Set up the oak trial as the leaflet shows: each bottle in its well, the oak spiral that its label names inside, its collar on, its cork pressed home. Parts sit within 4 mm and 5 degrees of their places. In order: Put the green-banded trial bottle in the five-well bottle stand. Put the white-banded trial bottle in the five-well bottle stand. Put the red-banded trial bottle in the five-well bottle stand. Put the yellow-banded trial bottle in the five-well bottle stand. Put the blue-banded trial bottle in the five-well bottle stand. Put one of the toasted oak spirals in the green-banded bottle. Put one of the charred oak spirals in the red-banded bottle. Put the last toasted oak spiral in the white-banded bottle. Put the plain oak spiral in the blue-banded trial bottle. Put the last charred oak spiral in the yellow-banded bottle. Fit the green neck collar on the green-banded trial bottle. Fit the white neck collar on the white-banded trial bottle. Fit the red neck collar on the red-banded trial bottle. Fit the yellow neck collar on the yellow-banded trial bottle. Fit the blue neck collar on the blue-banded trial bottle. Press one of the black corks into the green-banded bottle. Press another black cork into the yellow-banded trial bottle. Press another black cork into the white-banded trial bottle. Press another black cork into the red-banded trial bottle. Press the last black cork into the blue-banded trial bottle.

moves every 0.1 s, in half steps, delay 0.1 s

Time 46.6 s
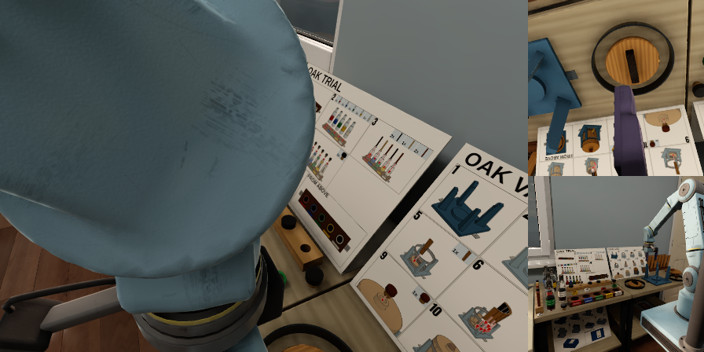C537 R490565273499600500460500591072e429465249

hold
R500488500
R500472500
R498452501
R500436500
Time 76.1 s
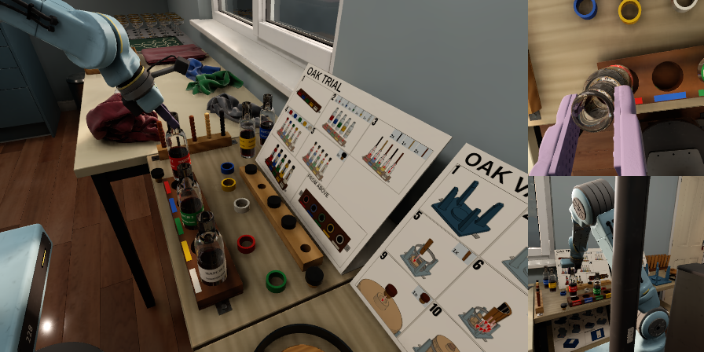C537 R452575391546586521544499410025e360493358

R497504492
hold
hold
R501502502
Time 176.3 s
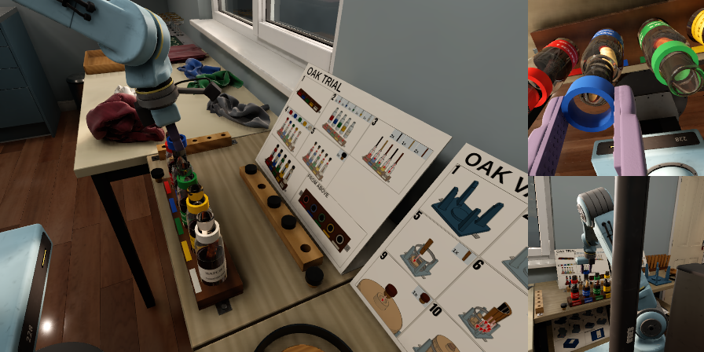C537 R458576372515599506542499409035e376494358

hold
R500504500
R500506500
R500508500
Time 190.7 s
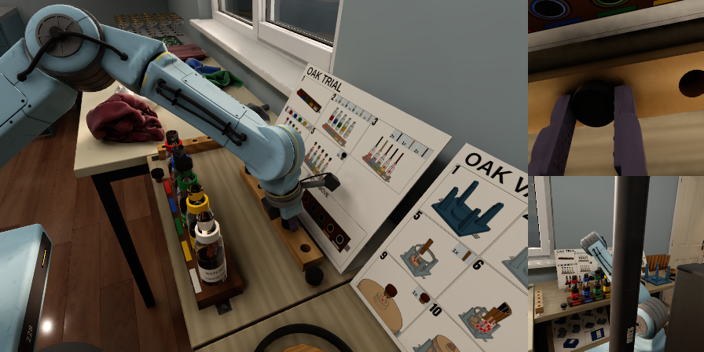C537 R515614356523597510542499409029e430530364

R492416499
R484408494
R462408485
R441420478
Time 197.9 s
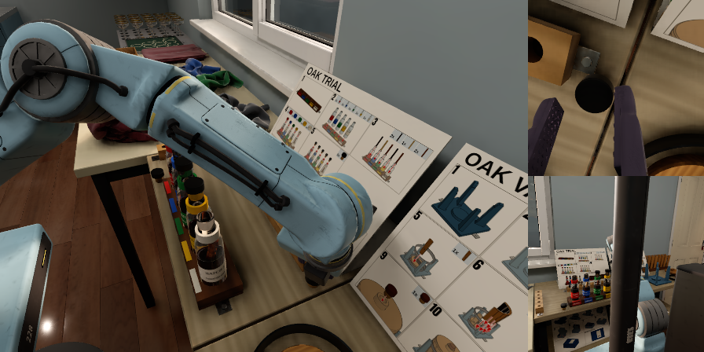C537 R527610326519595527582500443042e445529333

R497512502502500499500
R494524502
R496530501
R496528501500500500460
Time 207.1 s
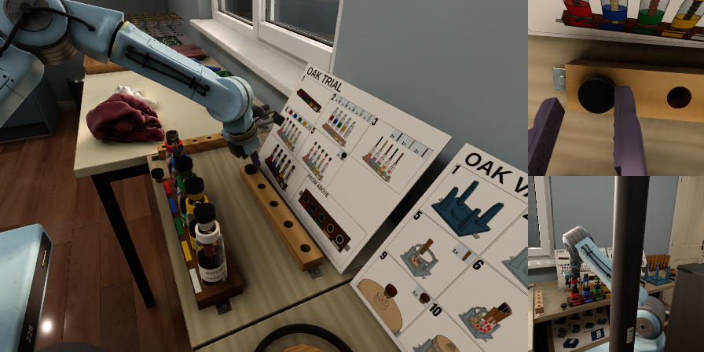C537 R495608404526594521564499423041e409524379

R499524498
R499528498
R498526501500500500460
R498516501
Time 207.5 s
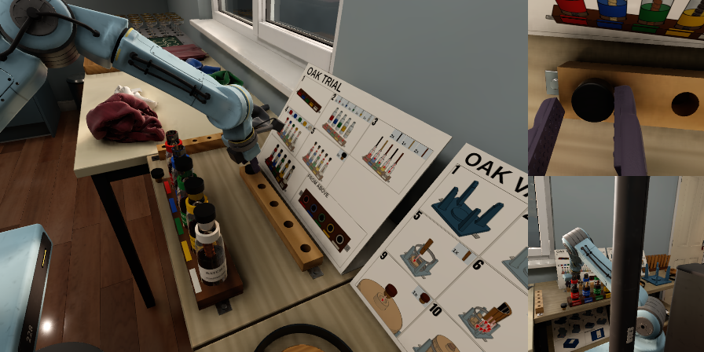C537 R494613404526594521564499423041e410526379

R498506501
R498500501
hold
hold
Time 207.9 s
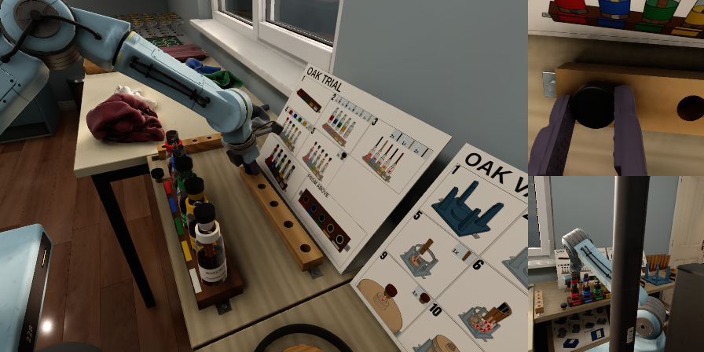C537 R494614404526594521564499423030e410526380

hold
hold
hold
R500474500
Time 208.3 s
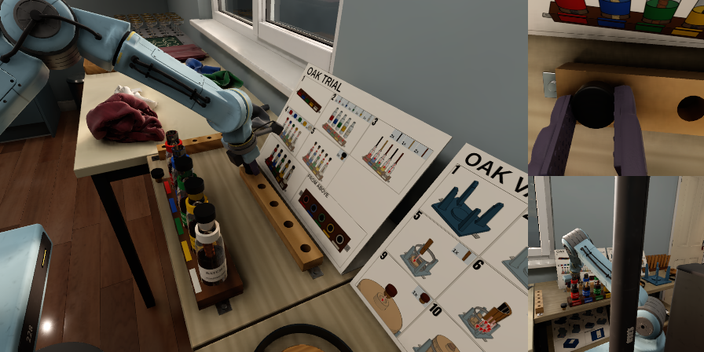C537 R494614404526594521564499423029e410526380

R497444500
R487420495
R471416491
R448422483
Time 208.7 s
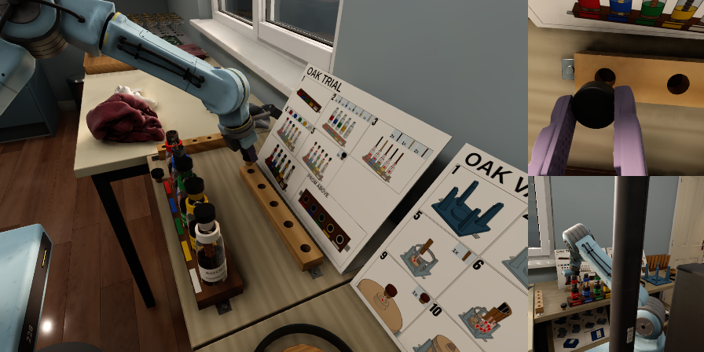C537 R491599403527594521564499423029e404518377

R428432475
R419438472
R416440471
R418440470
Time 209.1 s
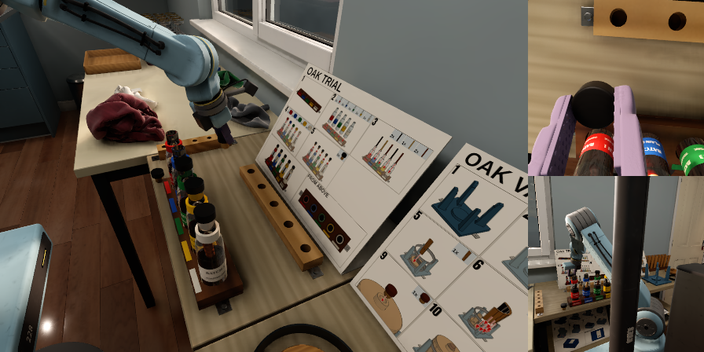C537 R477586398527594521564499423029e392507371

R418440470
R418440470
R420444473
R439468479
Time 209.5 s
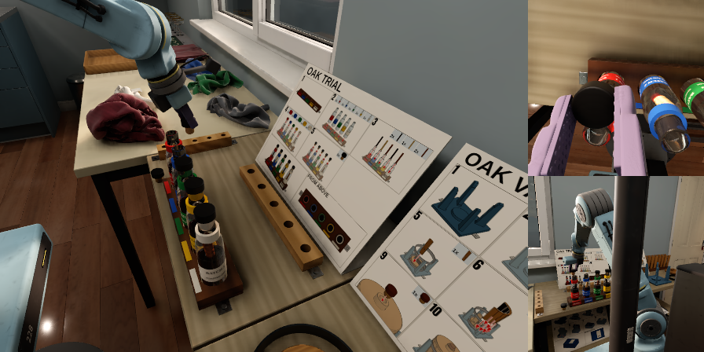C537 R459573392527594521564499423029e376495358

R461492486
R483504493
hold
hold
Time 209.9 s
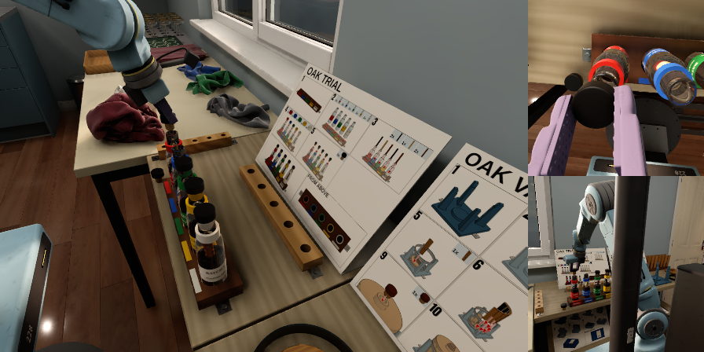C537 R452571389527594521564499423029e369490351

hold
hold
R500502500
R498506501
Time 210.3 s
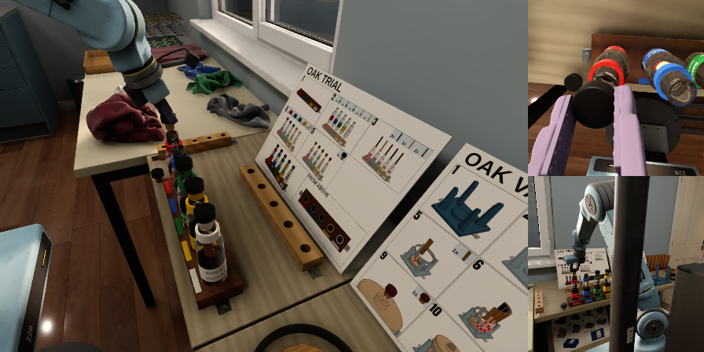C537 R452571389527594521564499423029e369490351

R500510500
R500510500
R500510500
R498512501
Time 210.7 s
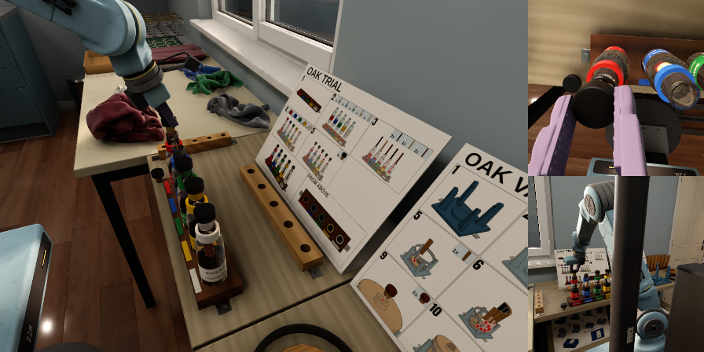C537 R452573389527594521564499423029e369491352

R501512502
R500510500
R500510500
R500512500
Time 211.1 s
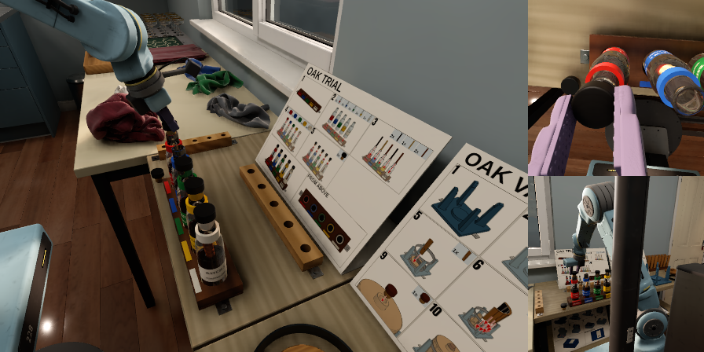C537 R452575389527594521564499423029e369491352

R500512500
R500510500
R500510500
R500512500
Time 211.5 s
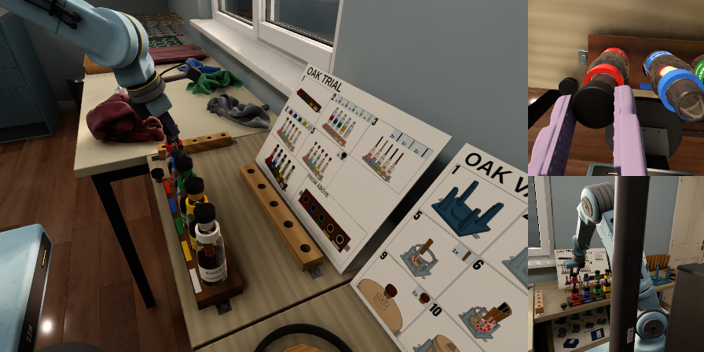C537 R452578389527594521564499423029e370492353

R500516500
R500500500500500500500
hold
hold
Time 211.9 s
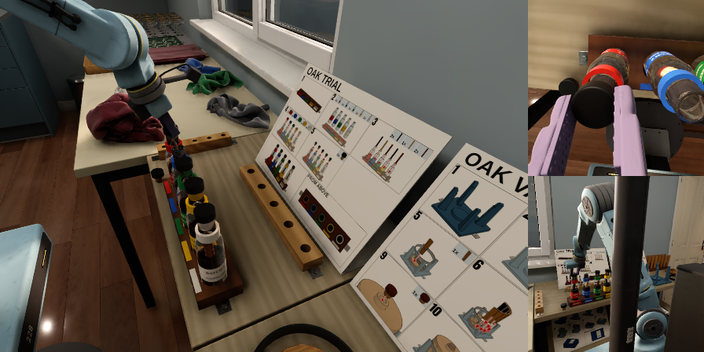C537 R452578389527594522564499423029e370492353

hold
hold
hold
R500496500497500500500
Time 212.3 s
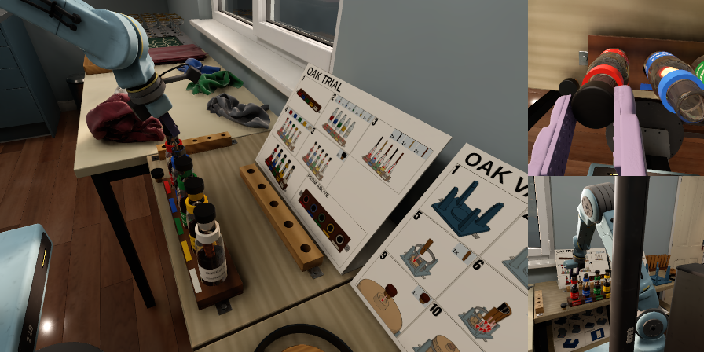C537 R452578389527594521564499423029e370492353

R500492500
R498492501
hold
hold
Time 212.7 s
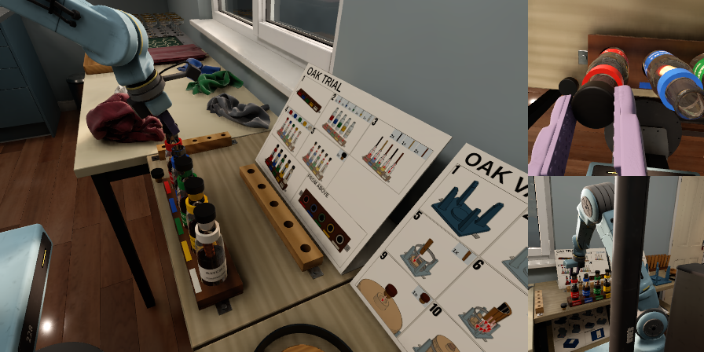C537 R452577389527594520564498423029e370492353

hold
hold
hold
hold
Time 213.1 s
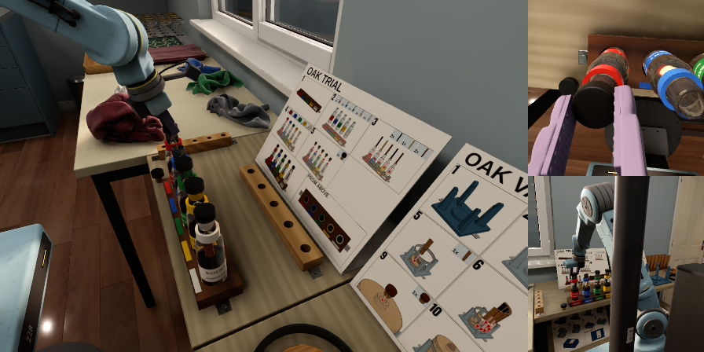C537 R452577389527594520564498423029e370492353

hold
hold
hold
R500502500
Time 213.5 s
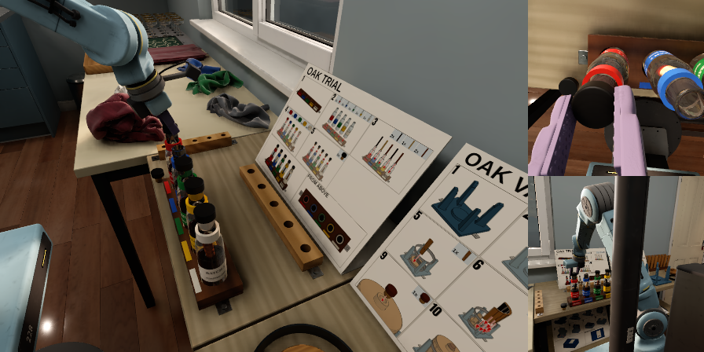C537 R452577389527594520564498423029e370492353

R500504500500500500512
hold
hold
hold
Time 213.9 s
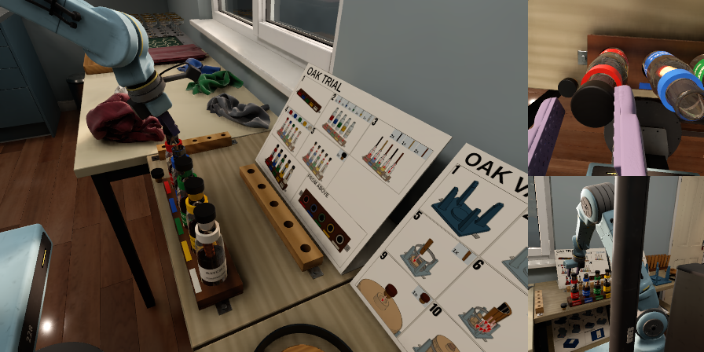C537 R452577389527594520564498423041e370492354

hold
hold
R500474500500498500500
R496452501500496500500
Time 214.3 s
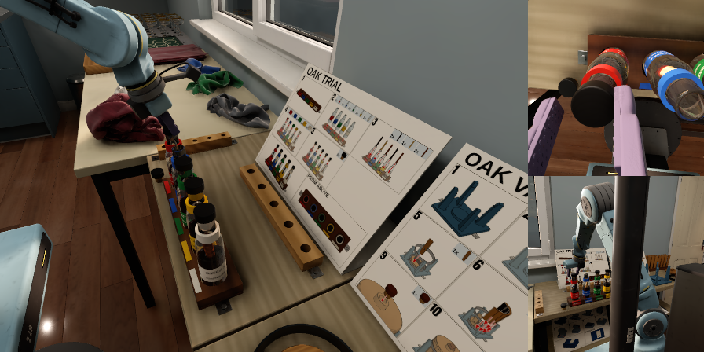C537 R452575390527594520565498424041e369491353

R468466520498486504500
R441500544495474506500
R433538550493470507500
R440566543493472507500
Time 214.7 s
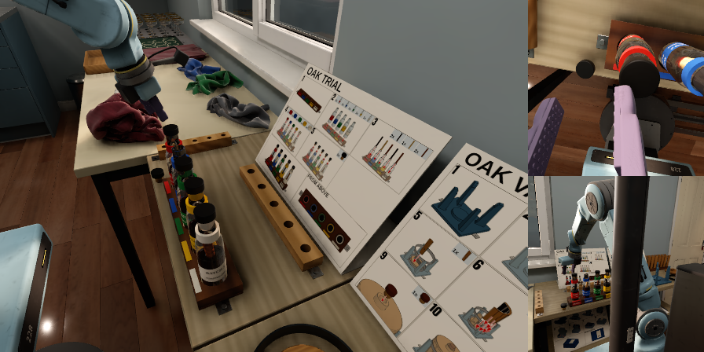C537 R443573396521595521574498433041e367490350

R458588530495480506500
R475598517498490504500
R489604505
R496602501500498500500
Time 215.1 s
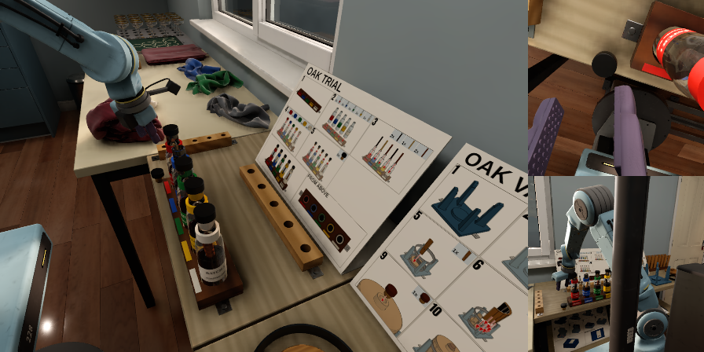C537 R435595401515597520582499443041e370496361

R500586497
R502564499
R500532500
R499510498
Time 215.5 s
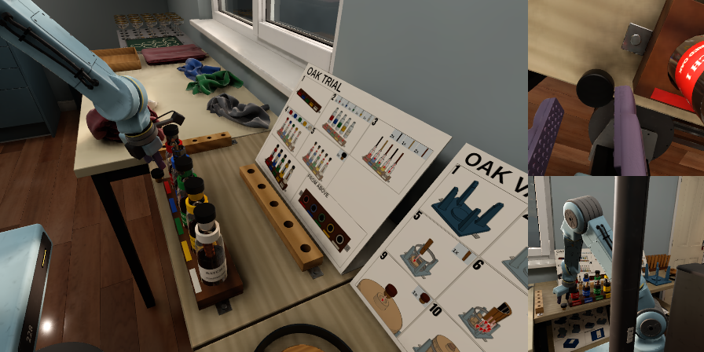C537 R435609401515597520582499443041e375500367

hold
R500500500
R501502502
R498512501
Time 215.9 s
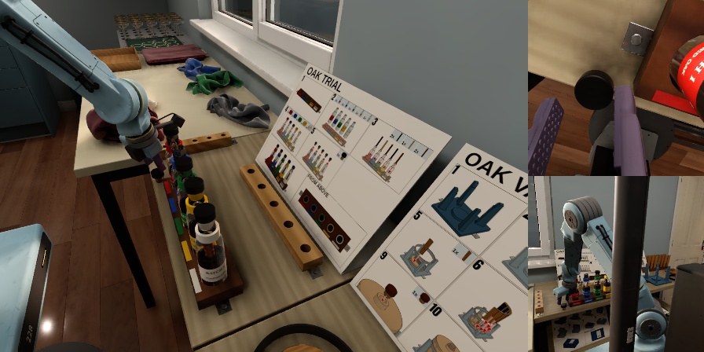C537 R435610401515597520582499443041e376500368

R496522501500502500500
R496526501
R497526502500500500460
R498516501500500500460
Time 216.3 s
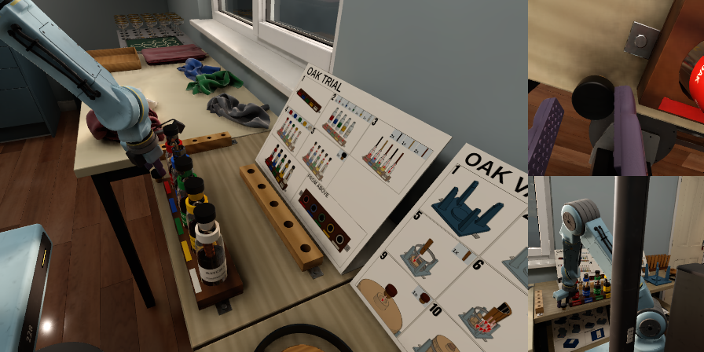C537 R434614401515597520582499443041e378502369

R498506501500500500460
hold
hold
hold
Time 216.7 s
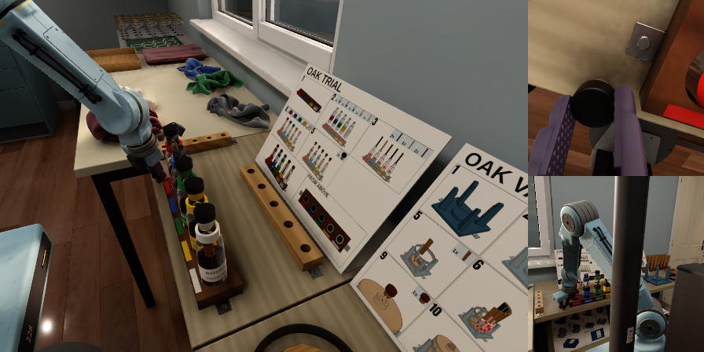C537 R434616401515597520582499443030e379503370

hold
hold
R500474500
R500446500
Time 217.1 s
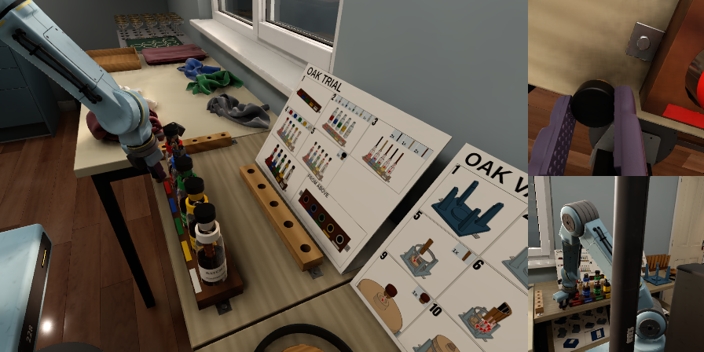C537 R434615401515597520582499443030e379503370

R498422501
R501410502
R500400500
R500400500
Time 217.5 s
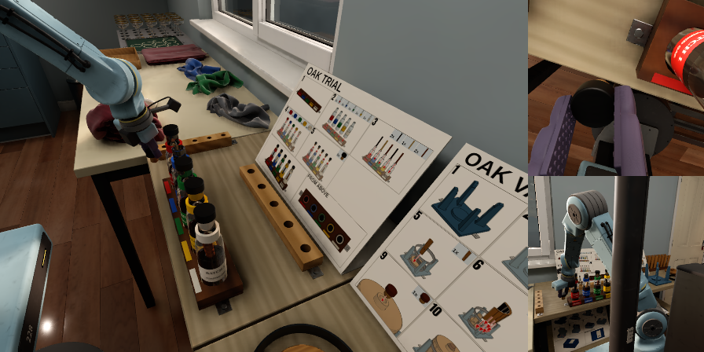C537 R434597401515597520582499443030e371497364

R503402500
R505400497500502500500
R516404484500510500500
R527416469499518498500
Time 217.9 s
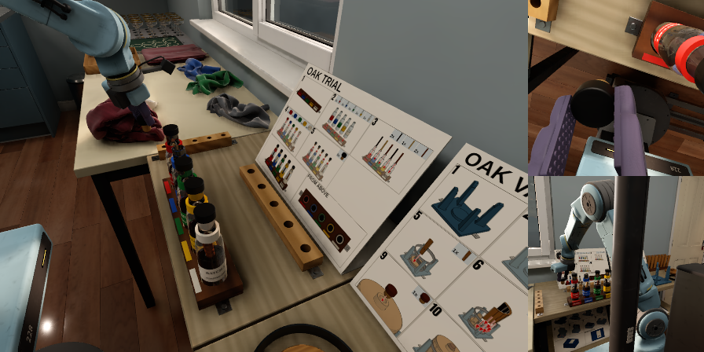C537 R435573400516597520580499440030e364490350

R543444453499526498500
R552476441500530500500
R557498435500534500500
R558508432500534500500
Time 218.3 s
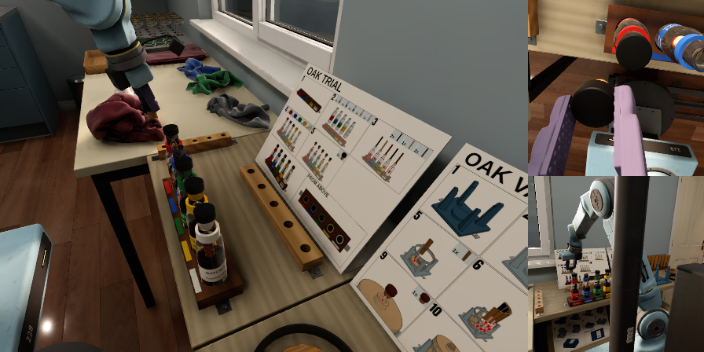C537 R444565390520597517568499426030e365489347

R554512435500534500500
R551512437500532500500
R540520450499526498500
R529526468499518498500
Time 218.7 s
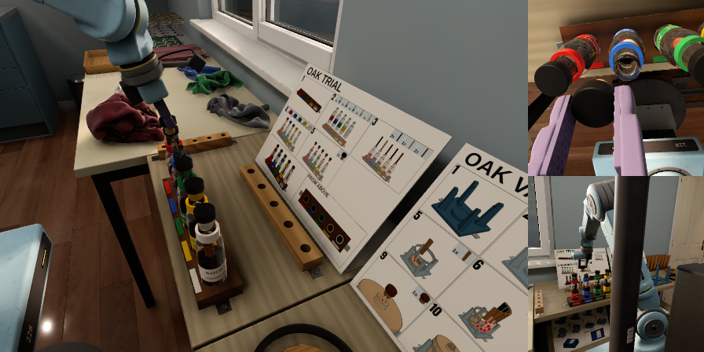C537 R456568376523597512547499412030e369490350

R512518486
R504506495500502500500
hold
hold
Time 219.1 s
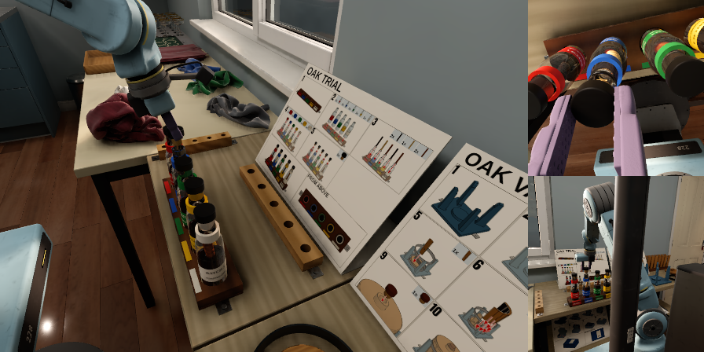C537 R458571373524597510542499409030e372491352

hold
R500502500
R500506500
R500510500
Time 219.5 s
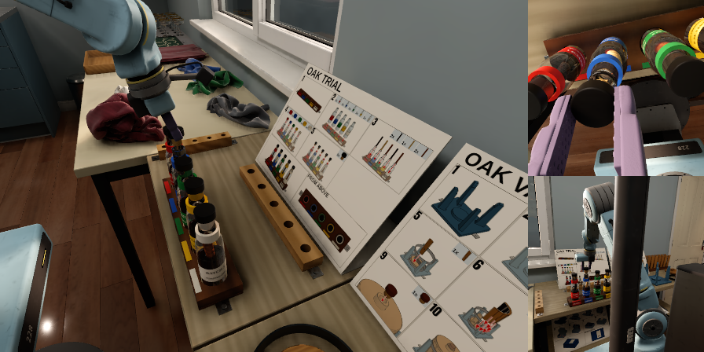C537 R458571373524597510542499409030e372492353

R500512500
R500512500
R500510500
R500510500
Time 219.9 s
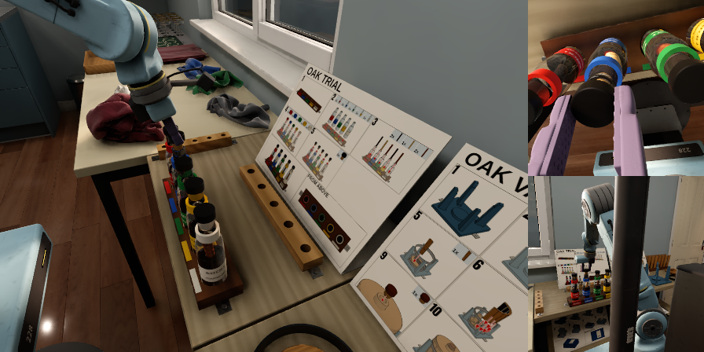C537 R458574373524597510542499409030e373492354

R500510500
R500512500
R500512500
R500512500
